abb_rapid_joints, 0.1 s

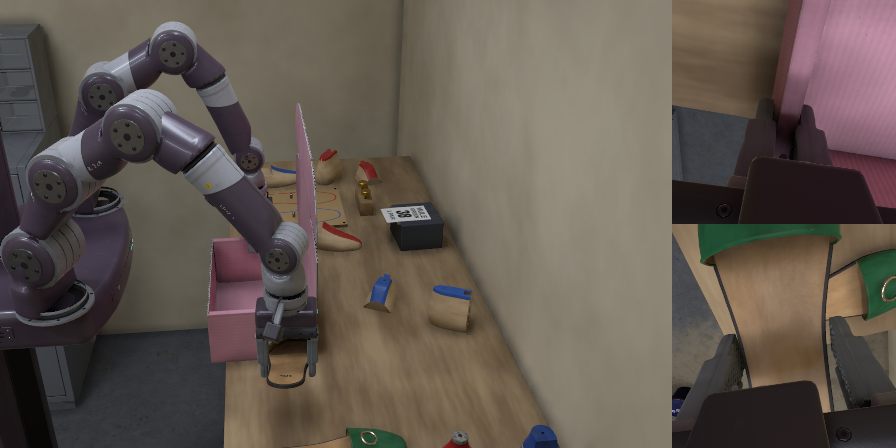R joints 20 26 18 93 0 43 -105, 451 -327 168, 0 0 -100, 100 -8 0, 67. L joints 2 22 27 108 -1 22 0, 400 202 100, 0 1 -100, 1 -100 -1, 17. Torso joints 711. Base. Camera 421 -1293 949, 10 88 -47, 99 -11 0
T_ROB_R: MoveAbsJ [19.5,25.9,18.4,93.1,0.1,42.6,-104.7], vmax, fine, tool0;
T_ROB_R: g_MoveTo 67.1;
T_ROB_L: MoveAbsJ [1.9,22.0,26.9,108.5,-1.2,22.4,-0.5], vmax, fine, tool0;
T_ROB_L: g_MoveTo 16.6;
Set_torso [711.2];
Set_base [0.0,0.0,0.0];

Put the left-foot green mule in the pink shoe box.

T_ROB_R: MoveAbsJ [19.6,25.8,18.3,93.1,0.3,42.8,-105.0], vmax, fine, tool0;
T_ROB_R: g_MoveTo 45.0;
T_ROB_L: MoveAbsJ [-2.6,22.7,26.7,107.4,-1.1,22.9,3.7], vmax, fine, tool0;
T_ROB_L: g_MoveTo 6.8;
